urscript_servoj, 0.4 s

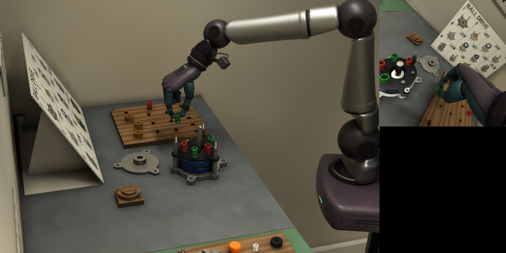R joints -10 11 -19 93 32 49 -49, 557 14 93, 0 0 -100, 90 44 0, 3, tips 15 35 125, 15 61 126, 6 45 65, -10 43 57, -21 41 53. Torso joints 493. Base. Camera 454 1466 844, 4 -88 -48, -100 -6 3
servoj([-0.1701, 0.1864, -0.3392, 1.6205, 0.5530, 0.8576, -0.8634])
rq_move(247)
set_thumb([0.015, 0.035, 0.125])
set_index([0.015, 0.061, 0.126])
set_middle([0.006, 0.045, 0.065])
set_ring([-0.010, 0.043, 0.057])
set_little([-0.021, 0.041, 0.053])
set_torso([0.493])
set_base([0.000, 0.000, 0.0000])

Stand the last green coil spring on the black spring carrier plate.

servoj([-0.2932, 0.1022, -0.2659, 1.6755, 0.4505, 0.8348, -0.7332])
rq_move(254)
set_thumb([0.016, 0.043, 0.122])
set_index([0.017, 0.053, 0.124])
set_ring([-0.010, 0.042, 0.057])
set_little([-0.021, 0.040, 0.053])
set_base([0.000, 0.000, -0.0002])
